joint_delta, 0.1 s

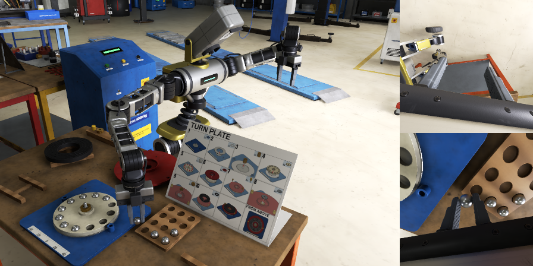R joints 83 80 -89 55 -88 80 8, 387 -655 59, 5 -4 -100, 53 85 0, 23. L joints 113 45 -77 100 -67 115 -42, 390 201 317, 0 0 -100, 97 -25 0, 70. Torso joints 413. Base. Camera 1100 -1151 793, -60 66 -45, 74 68 1

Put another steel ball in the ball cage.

R489571509516513461444493 B500500500
